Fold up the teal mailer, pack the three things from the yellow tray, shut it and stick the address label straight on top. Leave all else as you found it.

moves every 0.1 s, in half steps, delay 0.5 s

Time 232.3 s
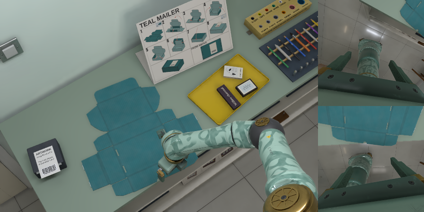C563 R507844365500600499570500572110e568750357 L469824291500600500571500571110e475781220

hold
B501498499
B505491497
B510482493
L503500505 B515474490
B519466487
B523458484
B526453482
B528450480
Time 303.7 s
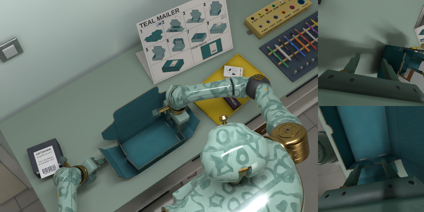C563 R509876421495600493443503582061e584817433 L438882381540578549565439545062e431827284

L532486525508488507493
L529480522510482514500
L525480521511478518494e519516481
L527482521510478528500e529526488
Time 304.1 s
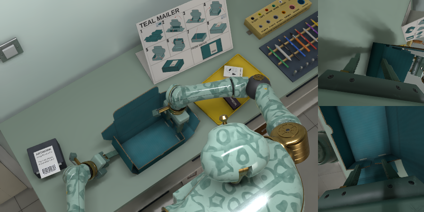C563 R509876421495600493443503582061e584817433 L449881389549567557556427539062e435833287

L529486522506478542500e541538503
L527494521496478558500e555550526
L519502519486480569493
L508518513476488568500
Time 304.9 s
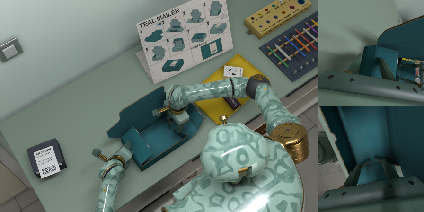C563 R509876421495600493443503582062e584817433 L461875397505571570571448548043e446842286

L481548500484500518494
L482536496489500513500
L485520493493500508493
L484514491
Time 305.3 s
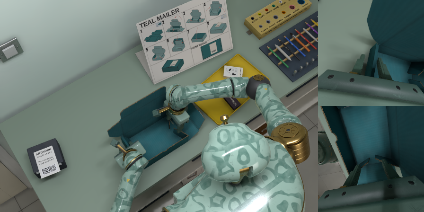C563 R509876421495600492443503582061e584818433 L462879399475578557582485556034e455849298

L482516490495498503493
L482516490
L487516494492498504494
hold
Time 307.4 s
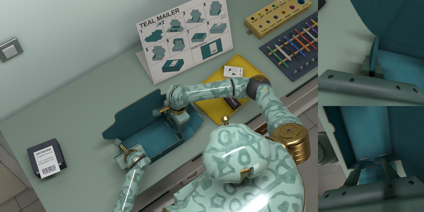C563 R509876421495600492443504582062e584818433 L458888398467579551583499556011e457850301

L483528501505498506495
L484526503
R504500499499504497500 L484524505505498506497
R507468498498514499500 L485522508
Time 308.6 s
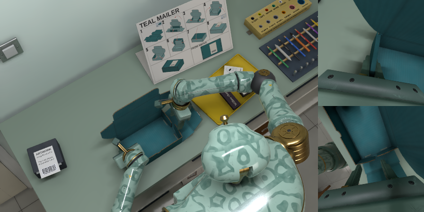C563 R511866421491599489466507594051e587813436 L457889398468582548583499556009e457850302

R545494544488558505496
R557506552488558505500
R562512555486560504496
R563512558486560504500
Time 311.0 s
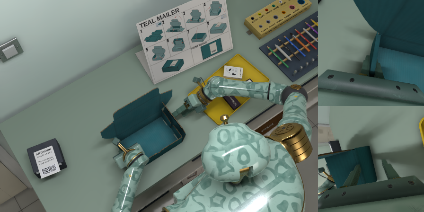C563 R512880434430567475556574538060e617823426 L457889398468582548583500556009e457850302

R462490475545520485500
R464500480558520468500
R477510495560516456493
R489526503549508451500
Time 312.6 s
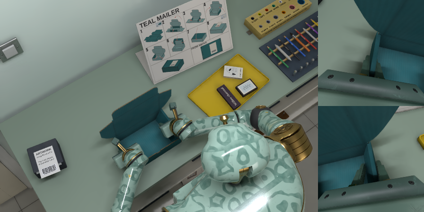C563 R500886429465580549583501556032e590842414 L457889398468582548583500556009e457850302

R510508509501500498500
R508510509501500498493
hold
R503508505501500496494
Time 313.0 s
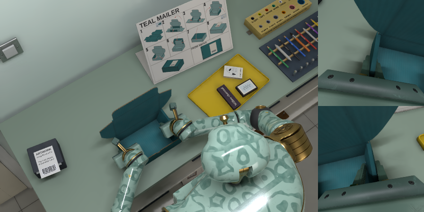C563 R500886429466580550583501556028e590842414 L457889399468582548583500556009e457850302

hold
R499504502501502498497
hold
R499504502501500498497
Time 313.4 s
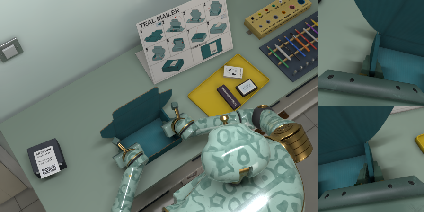C563 R501886430465580549582501557015e592841414 L457889399468582548583500556009e457850302

hold
hold
R499512502
R499520502
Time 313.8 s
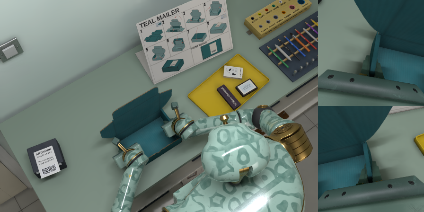C563 R502887430466580550583500556009e592842414 L457889399468582548583500556009e457850302

R499528502
R499534504
R501542504
R501548504
R503550505
R505548506498502499503
R506548508
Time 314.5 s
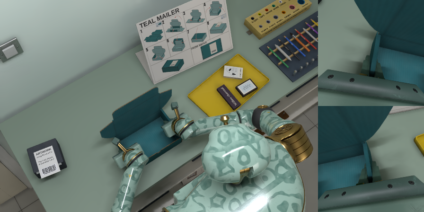C563 R502887430466580550583500556009e592842414 L457889399468582548583500556009e457850303

R507546511
hold
hold
hold
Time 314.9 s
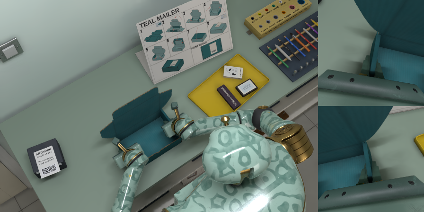C563 R502887430466580550582500557009e592842414 L457889399468582548583500556009e457850303

hold
L499502504500500500500
hold
L498502506502500501504
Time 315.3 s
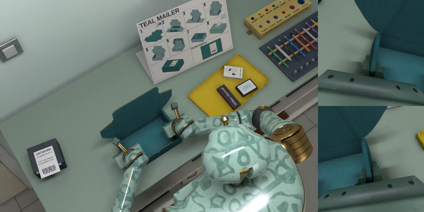C563 R503889429467582547583500556012e592842414 L457889399468582548583500556009e457850303

L497502503
hold
L499502504500500500500
hold
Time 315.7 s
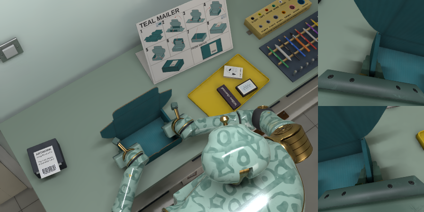C563 R503889430468582547583500556012e592842414 L457889399468582547583500556009e457850303

hold
hold
R501524509510500503497 L499502502500500500521
R499520508 L501496498503500503500
R496514507509500505497 L511476478507500504500
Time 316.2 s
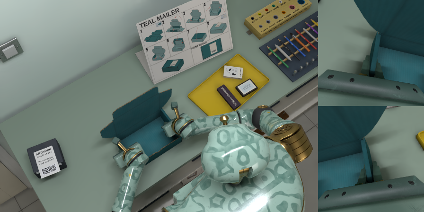C563 R503889430468582547583501556012e592842414 L457889399468582547583500556009e458850303

R496510505 L522452457507500504500
R496510505 L529428448
L527416456500502500500
L508426475503520499500e471484478
L485446493508540496497
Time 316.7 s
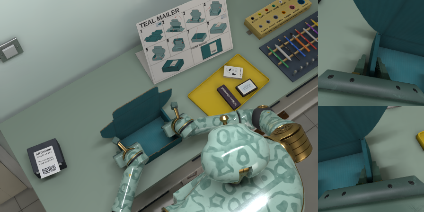C563 R503889430468582547582500557009e592842414 L457889399468582548583500556030e458850303

L468462502511556493500
L464468507513566492497
R499510504507502504500 L462468507516570490496
L460468506516570490497
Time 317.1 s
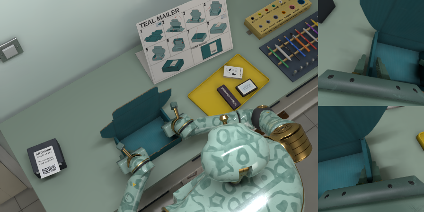C563 R502889430468582547582500557009e592842414 L463875389467580551583499555030e460852295

L459468504516568490500
L457468503516568490496e458440493
L455466503518568491500e475466513
L456466501518568491500e485486535
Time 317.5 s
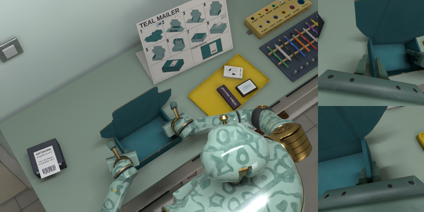C563 R502889430467582547582500557009e592842414 L458866389491577564597493522025e442839286

L458466499516568490500e490496558
L460468500516566490496
L457476518515554492500
L456488539510540495500
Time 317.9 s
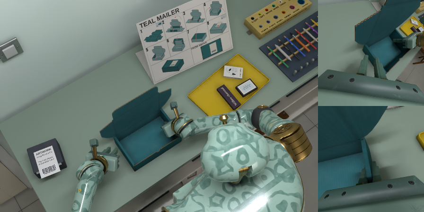C563 R502889430468582547582500557009e592842414 L450860389529569566595487473018e429823281

L457498564505522497500
L464506579
L499508571
L531504554
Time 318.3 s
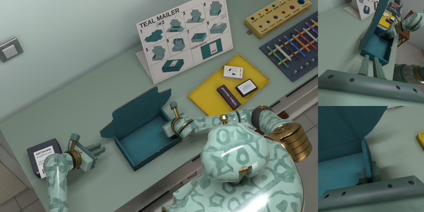C563 R502889430468582547582500557009e592842414 L440853389562559551570487430014e426821291

L532504531497498501500
L516502516
L505502506
hold
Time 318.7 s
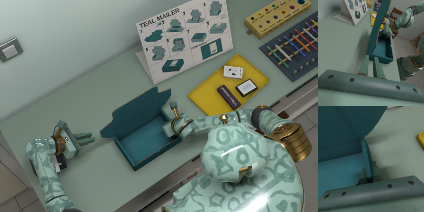C563 R502889430468582547582500557009e592842414 L431852400573554542555489417014e428818315

hold
hold
L511498493512500508500
L522494484522500515516
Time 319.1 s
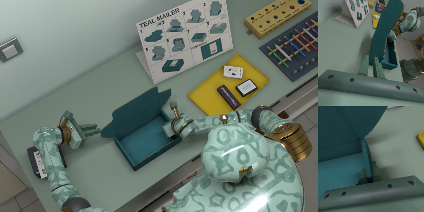C563 R502889430468582547582500557009e592842414 L436852408572555541556489418014e430818321

R499510504 L534494473519500514500
L544496474508500507520
L554500490
L558500508
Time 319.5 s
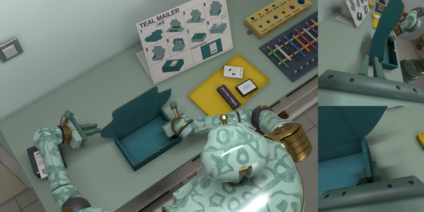C563 R502889430468582547582500557009e592842414 L436852408572555542556490418014e430818321

L560502523
L556502535499500497496
L546500546
L532500550
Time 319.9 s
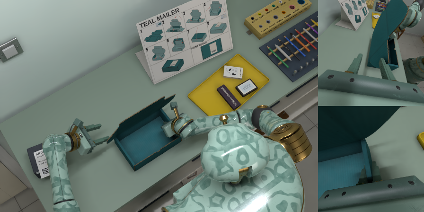C563 R502889430467582547582501557009e592842414 L444851403567557548556504417050e429823309

L518500535
hold
hold
L497500501500500500496
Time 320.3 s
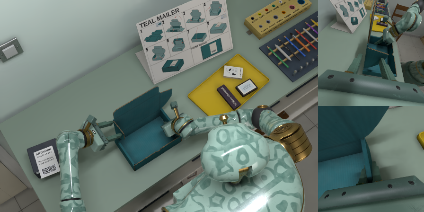C563 R502889430467582546582501557009e592842414 L455852407568556548556503417050e431826310

L499500502
L499500502500500500496
hold
L499500502500498500496
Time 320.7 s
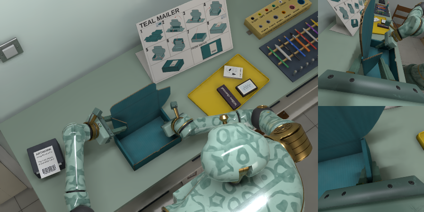C563 R502889430468582547583500556009e592842414 L459851413568556548556503417046e434826316

hold
L500500500500500500496
hold
L499500502500500500496
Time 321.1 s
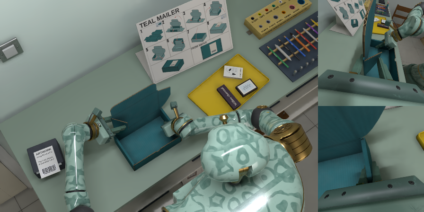C563 R502889430468582547583500556009e592842414 L458851413568556547556503417038e434826316

hold
L499500502500500500496
hold
L499502502500500500496
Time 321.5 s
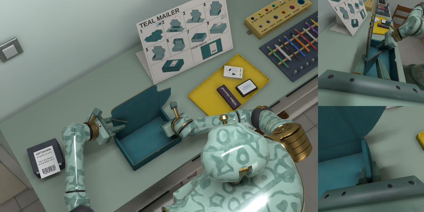C563 R502889430468582547583500556009e592842414 L458851413568556548556503417030e433826316

hold
L502502501500498500496
hold
L500500500500500500496
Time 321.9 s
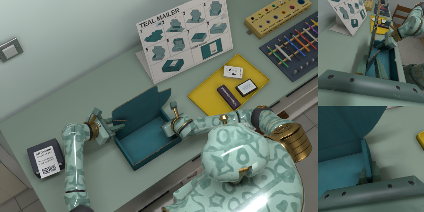C563 R502889430468582547583500556009e592842414 L458851413568556547556503417023e433826316

L499500502
L499500502500500500497
hold
L501502503500500500497
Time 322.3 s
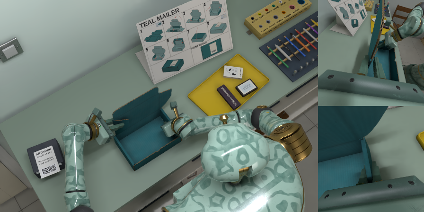C563 R502889430468582547583500556009e592842414 L458851413568556548556503417015e434826316

hold
L501500503
hold
R499510504509502505521
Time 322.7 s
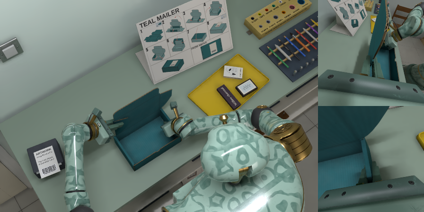C563 R502889430468582547583500556009e592842414 L458851413568556548556503417008e434826316

L501502503500498500506
hold
hold
R503508499
R515478480 L501504503
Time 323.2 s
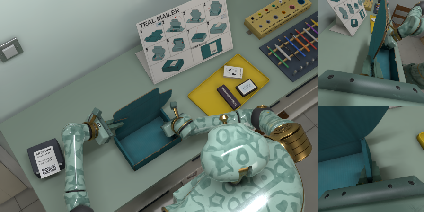C563 R502889430468582547582500557009e592842414 L458851413568556547555503417006e433826316

R528442457 L501506503500496500500
R533412450e521510488
R532408460502498501504 L501508498
R539434496497492495500
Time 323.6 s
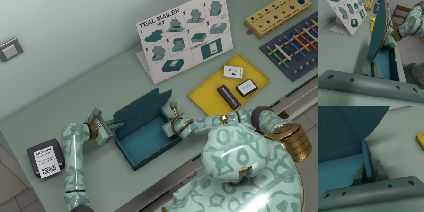C563 R502889430467581548583500556030e592842414 L458851413568556547555503417006e434826316

R552466533495486490505
R564490562492480485500
R571500575488478484505
R573504580489476482500
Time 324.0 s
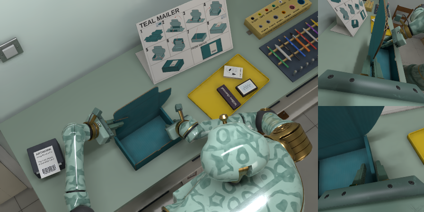C563 R507879423467580549583500556030e595844412 L459851413568556548556503417006e434827316

R573506580489476482506
R573506580489476482500
R573508580488476484505
R573506580488476484500
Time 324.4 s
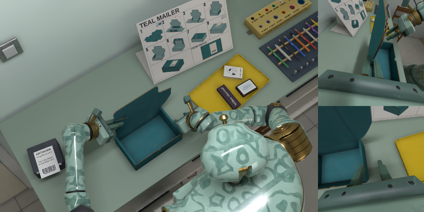C563 R517870428467584543577497564039e605838417 L459851413568555548556503417006e434827316

R573506580489476482505
R573506580489476482500
R575506580489476482505
R575506580489476482500
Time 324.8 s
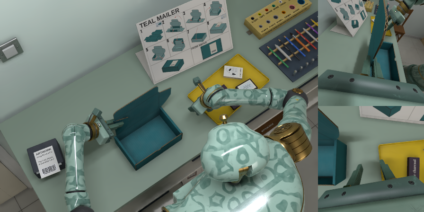C563 R533871445472591531564493577050e620825424 L459851413568555548556503417006e434827316

R576506579489476482505
R574506578489476482500
R574506578489476482505
R571506575491476482500
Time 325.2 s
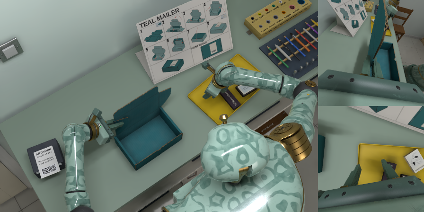C563 R548873461479596519549494587060e627815426 L459851413568555548556503417006e434827316

R564506569493478483500
R542504547495486488500
R521500521498494493500
R506500506
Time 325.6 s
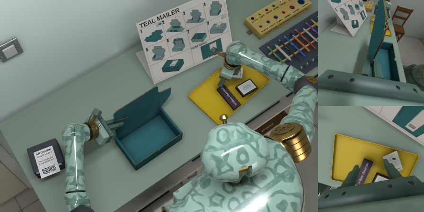C563 R564874479489599507532496595070e625812429 L459851413568555548556503417006e434827316

hold
hold
hold
hold
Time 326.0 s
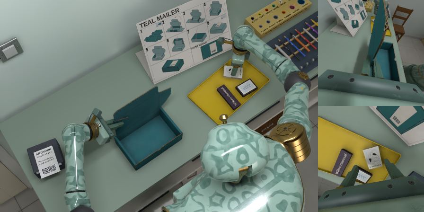C563 R577875492499600500518500598075e617811432 L459851413568555548556503417006e434827316

hold
hold
R501498498
hold
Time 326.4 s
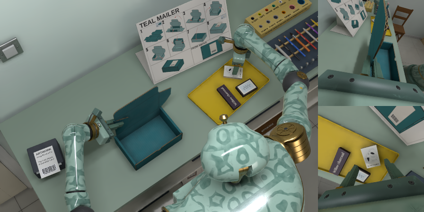C563 R577875493500600500517500599075e616811433 L459851413568555548556503417006e434827316

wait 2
R500528500500498500497
R498554499500496500496
R496560499
R497550501500500500497
R498542499
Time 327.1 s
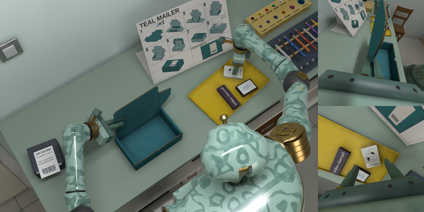C563 R578875493500600500517500599075e617811433 L459851413568555548556503417006e434827316

R500532500
R500516500
hold
hold
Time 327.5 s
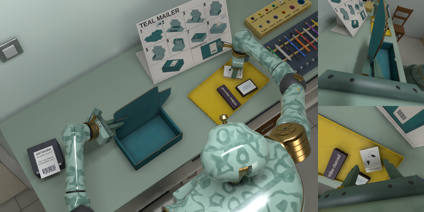C563 R577884493500600500516500599071e614815432 L459851413568555548556503417006e434827316

R500500500500500500497
R500500500500500500496
hold
R500500500500500500497
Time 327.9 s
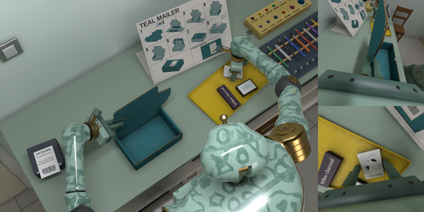C563 R577890493500600500516500599068e611817431 L459851413568555548556503417006e434827316

hold
R500500500500500500497
hold
R500498500500500500497
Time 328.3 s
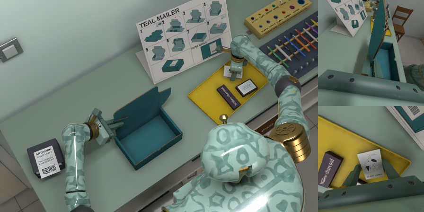C563 R577891493500600500516500599064e611817431 L459851413568555548556503417006e434827316

hold
hold
hold
hold
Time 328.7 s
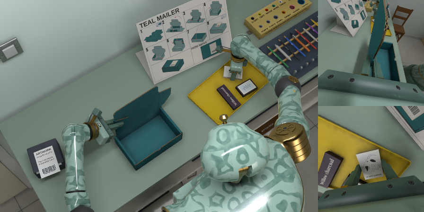C563 R577891493500600500516500599058e611817431 L459851413568555548556503417006e434827316

R500498500500500500496
R500482500500500500509
R498464499
R498444499
R500438500
R500458500500500500500
R500484500500500500509
hold
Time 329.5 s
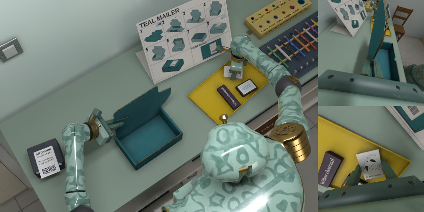C563 R577889493500600500516500599056e612817431 L459851413568555548556503417006e434827316

hold
R468494469500508500500
R438488436500518500500
R425484420500522500500 L499510497
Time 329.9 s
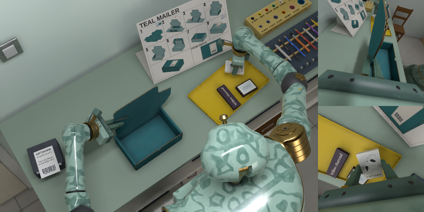C563 R577879492500600500516500599057e616813432 L459851413568555548556503417006e434827316

R424484417498522499500
R423486419498522499500
R423486419498524499500
R421484418497524501500
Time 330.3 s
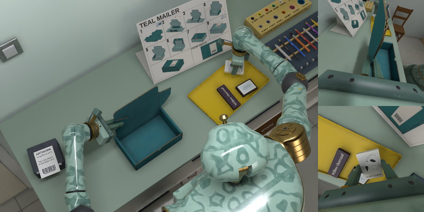C563 R575878491500600500518500598057e616813432 L459851414568555548556503417006e434827316

R421484418499522502500
R423484419500522500500
R422484421498522499500
R422486421497522501500
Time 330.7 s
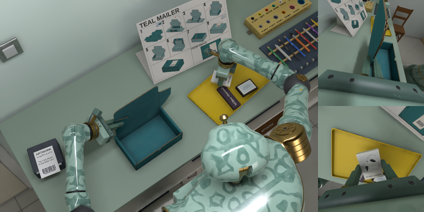C563 R559875474501600501533499594057e617814431 L459851414568555549556504417006e434827316

R422486423499522502500
R421488425500520500500
R418490428500520500500
R415494429500518500500
